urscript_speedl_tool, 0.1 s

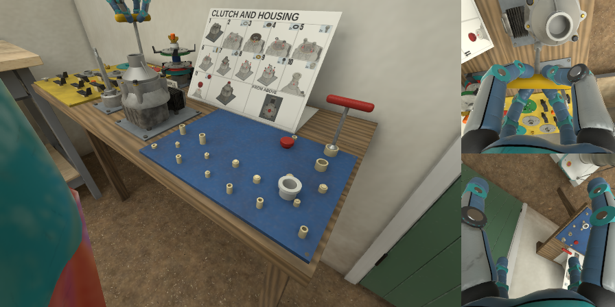R 394 -212 -61, 0 100 0, -68 0 73, 126, tips 0 -73 123, 72 0 123, 0 72 123, -72 0 123. L -235 34 584, -1 100 1, -6 1 -100, 18, tips 0 15 122, 16 0 122, 0 -17 122, -16 0 122. Base. Head 47 37. Camera 1089, 0 61 79, 100 0 0

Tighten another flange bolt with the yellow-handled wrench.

speedl(in_tool([0.000, 0.000, 0.000, 0.00, 0.00, 0.00]), a=5) # right
rq_move(0) # right
set_thumb([0.000, 0.000, 0.000]) # right
set_index([0.000, 0.000, 0.000]) # right
set_middle([0.000, 0.000, 0.000]) # right
set_ring([0.000, 0.000, 0.000]) # right
speedl(in_tool([0.000, 0.000, 0.000, 0.00, 0.00, 0.00]), a=5) # left
rq_move(247) # left
set_thumb([0.000, 0.000, 0.000]) # left
set_index([0.000, 0.000, 0.000]) # left
set_middle([0.000, 0.000, 0.000]) # left
set_ring([0.000, 0.000, 0.000]) # left
set_base([0.000, 0.000, 0.00])
set_head([0.00, 0.00])
